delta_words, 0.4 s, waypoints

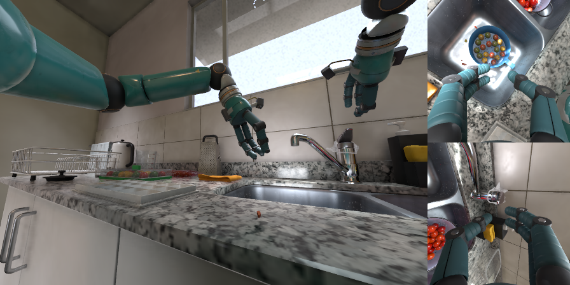R 381 -155 360, 42 50 76, 25 -87 43, 22, tips 0 -20 146, 12 19 147, -12 19 147. L 113 -37 348, 42 90 -11, 8 -16 -98, 30, tips 0 24 145, 12 -23 146, -12 -23 146. Base. Head 29 -9. Camera 228, 0 -15 99, 100 0 0

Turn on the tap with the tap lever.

R right 0 close 1t500499500i500500500m500500500 L right 17 down 5 near 11 tipaway 7 cw 8 tipleft 5 open 1t500500500i500500500m500500500
